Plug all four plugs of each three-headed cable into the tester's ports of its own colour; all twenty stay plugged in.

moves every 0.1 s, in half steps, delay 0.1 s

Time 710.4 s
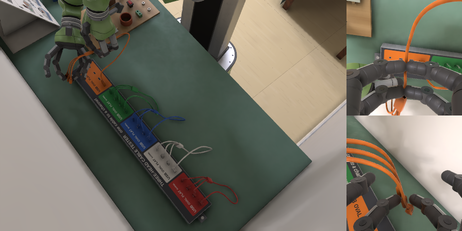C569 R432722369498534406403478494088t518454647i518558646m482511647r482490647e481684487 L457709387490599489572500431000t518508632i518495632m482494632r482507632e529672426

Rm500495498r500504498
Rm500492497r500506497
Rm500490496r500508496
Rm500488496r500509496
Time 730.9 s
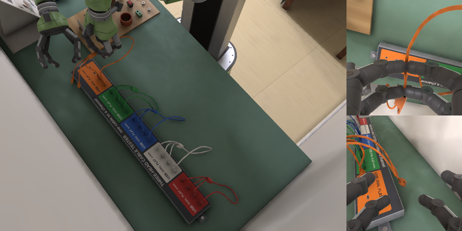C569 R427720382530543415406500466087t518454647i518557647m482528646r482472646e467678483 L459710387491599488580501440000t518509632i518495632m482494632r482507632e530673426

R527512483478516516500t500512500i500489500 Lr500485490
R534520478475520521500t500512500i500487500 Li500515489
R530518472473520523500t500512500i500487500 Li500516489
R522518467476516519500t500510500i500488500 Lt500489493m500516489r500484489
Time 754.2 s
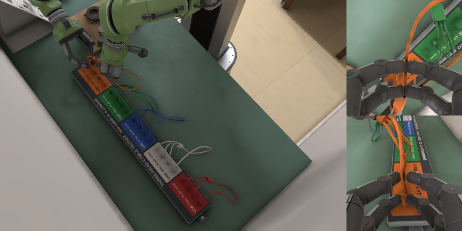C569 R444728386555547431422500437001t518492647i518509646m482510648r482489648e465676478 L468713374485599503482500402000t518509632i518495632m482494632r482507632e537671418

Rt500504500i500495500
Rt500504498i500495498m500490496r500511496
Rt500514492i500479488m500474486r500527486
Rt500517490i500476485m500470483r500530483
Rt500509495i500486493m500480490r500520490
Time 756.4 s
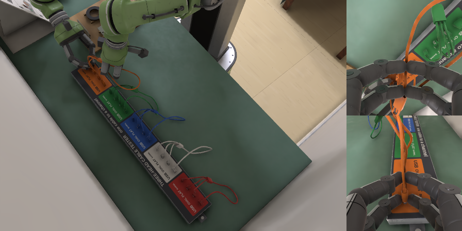C569 R445731386555547431422500437000t518494646i518507646m482513647r482487647e465677478 L468713374485599503482500402000t518509632i518495632m482494632r482507632e537671418

R503500502m500509500r500488500
Rm500507501r500490501
Rm500503502r500495502
Rm500498503r500504503
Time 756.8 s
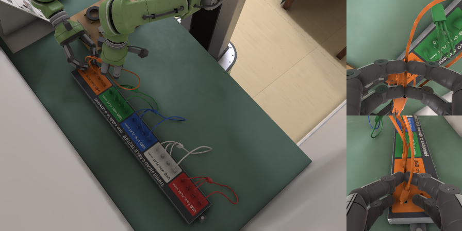C569 R445731386555547431422500437000t518494646i518507646m482519648r482477648e465677478 L468713374485599503482500402000t518509632i518495632m482494632r482507632e537671418

Rm500491502r500509502
Rm500490501
hold
hold
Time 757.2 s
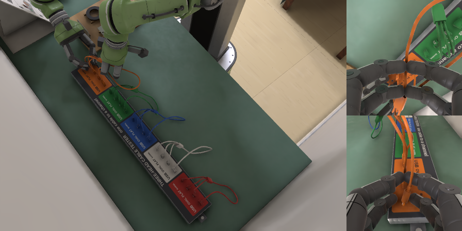C569 R445730386555547431422500437000t518494646i518507646m482512650r482483650e465676478 L468713374485599503482500402000t518509632i518495632m482494632r482507632e537671418

hold
hold
Rt500494500i500505501m500501496r500506496 L504498501500504500500
R502500501t500489500i500510501m500508495r500501495 L506498499500508500500
R502498501t500484501i500515501m500514497r500494495 L508498499500510500500
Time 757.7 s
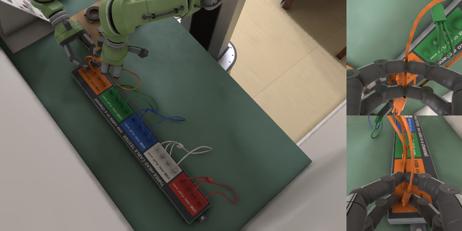C569 R445731386555547432422501437001t518491646i518509646m482509648r482486649e465677478 L469713374485599503480500402000t518509632i518495632m482494632r482507632e537671418

R502494501t500486500i500514500m500514499r500488497 L510496500500512500500
R503492500m500509501r500490500 L510496500500512500500
Rr500494502 L510496500500510500500m500512492r500488492
R503494502t500499500m500502501r500498502
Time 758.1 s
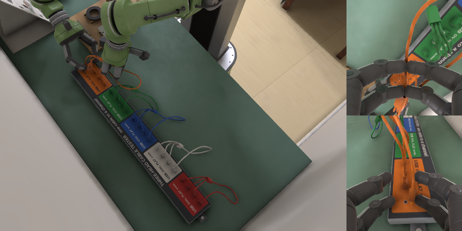C569 R445730386555547432422500437032t518476646i518523646m482523646r482477645e465676478 L470713373485599504472500404000t518509632i518495632m482494632r482507632e538671417

R502494501 Lt500491494i500513491m500513491
R500490497508498506500 Lr500487491
R499486492516498512500 Lm500514491
R498478489521498515500 Lt500490494i500514491r500486491
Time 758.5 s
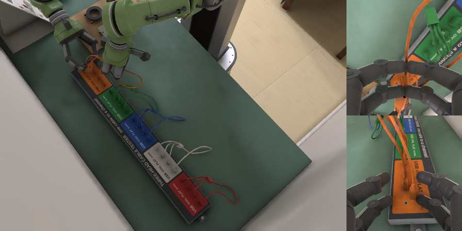C569 R444729386555551434423500437033t518475646i518524646m482524647r482475647e465675477 L470713373485599505471500404000t518509632i518495632m482494632r482507632e538670417

R499476492519498514500 Lt500490493i500514490
R499482494513498509500 Lm500515490r500485490
Li500515490
Lt500489493
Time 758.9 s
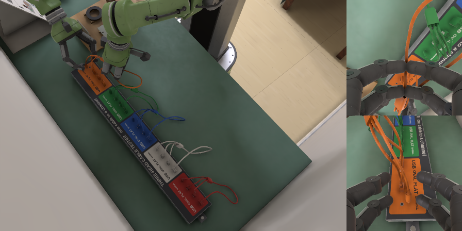C569 R444726384551563441423502436033t518475646i518524646m482524647r482475647e466672475 L470713373485599505471500404000t518509632i518495632m482494632r482507632e538670417

Li500516489m500516489r500484489
R503498500
R503496492 Lt500488492i500517488m500517488r500483488
R502496487
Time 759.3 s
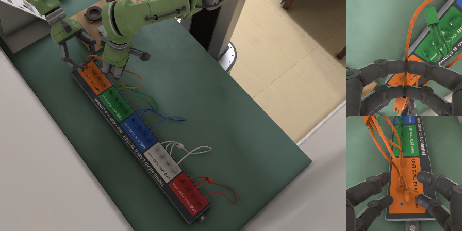C569 R444726384551563441423502436033t518475646i518524646m482524647r482475647e465672475 L470713373485599505471500404000t518509632i518495632m482494632r482507632e538670417

R501496488
Li500518487m500518488r500482488
Lt500487491m500518487r500482487
Li500518486m500519487
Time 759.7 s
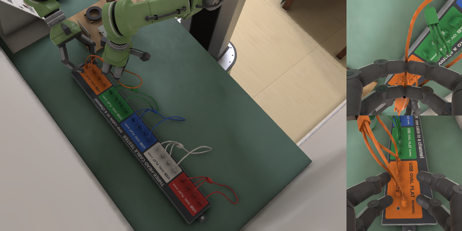C569 R444726382551563441423502436033t518475646i518524646m482524647r482475647e465672474 L470713373485599505471500404000t518509632i518495632m482494632r482507632e538670417

Li500519486r500481487
R502500501 Lm500519486r500481486
R500500503 Lt500486490i500520485m500520486r500480486
Lm500520485
Lr500480485
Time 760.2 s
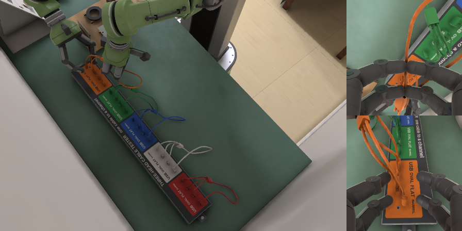C569 R443726382551563441423502436033t518475646i518524646m482524647r482475647e465672474 L470713373485599505471500404000t518509632i518495632m482494632r482507632e538670417

Li500521484m500521485
Lm500521484r500479484
Rm500492500r500508500 Lt500485489i500522483m500522484
Rm500490501r500510501
Rm500489501r500511501
Rm500488499r500512499
hold
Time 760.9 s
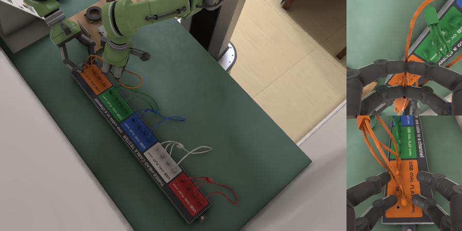C569 R443726382551563441423502436033t518475646i518524646m482515648r482485648e465672474 L470713373485599505471500404000t518509632i518495632m482494632r482507632e538670417

hold
Rm500495499r500505499
Rm500492498r500508498
Rm500490497r500511497
Rm500487496r500513496
Rm500486495r500515495
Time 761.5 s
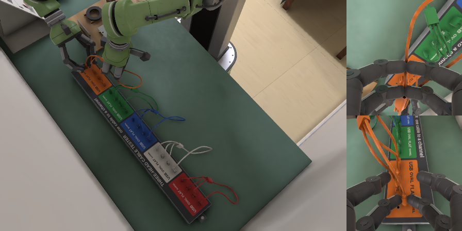C569 R443726382551563441423502436033t518475646i518524646m482510648r482490648e465672474 L470713373485599505471500404000t518509632i518495632m482494632r482507632e538670417

Rm500484493r500516493
hold
R503498502498500499500
R503498510492500494500
R503498517484500488500
